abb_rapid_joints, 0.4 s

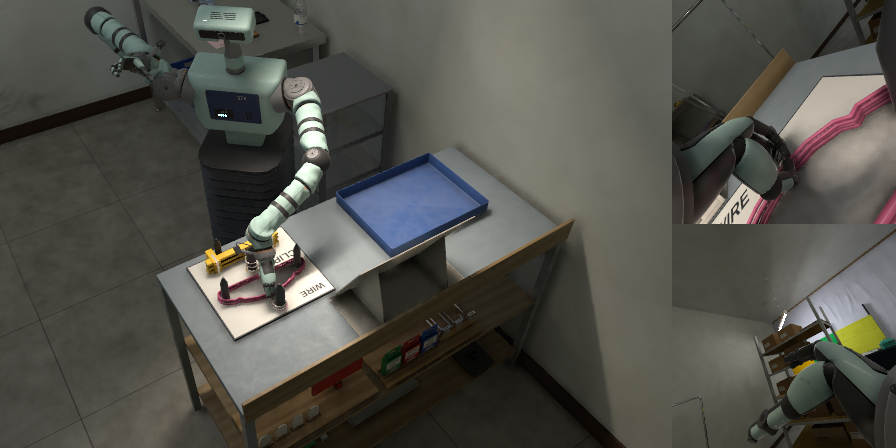R joints 26 133 24 140 -163 66 -24, 407 -180 1411, 80 60 -6, 54 -67 51, 81, tips 13 -10 103, 18 89 104, 3 90 105. L joints 80 39 -87 60 -152 67 -109, 686 236 850, 9 1 -100, -87 -49 -8, 0, tips 16 -30 91, 17 -45 92, 5 -37 53. Torso joints 250. Base. Camera 1881 590 2349, -71 -9 -69, -14 99 2
T_ROB_R: MoveAbsJ [25.9,133.0,24.0,140.4,-163.3,66.1,-23.7], vmax, fine, tool0;
T_ROB_R: g_MoveTo 80.6;
T_ROB_R: Set_thumb [12.6,-10.3,103.3];
T_ROB_R: Set_index [17.8,89.0,104.3];
T_ROB_R: Set_middle [3.4,89.6,105.3];
T_ROB_L: MoveAbsJ [79.9,39.4,-87.5,60.1,-151.8,66.8,-109.4], vmax, fine, tool0;
T_ROB_L: g_MoveTo 0.0;
T_ROB_L: Set_thumb [15.7,-30.0,90.7];
T_ROB_L: Set_index [17.5,-45.4,91.7];
T_ROB_L: Set_middle [5.2,-37.3,53.4];
Set_torso [249.9];
Set_base [0.0,0.0,0.0];

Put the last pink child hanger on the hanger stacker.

T_ROB_L: g_MoveTo 7.7;
T_ROB_L: Set_thumb [15.1,-25.5,90.7];
T_ROB_L: Set_index [15.2,-53.9,91.7];
T_ROB_L: Set_middle [5.2,-36.8,58.5];
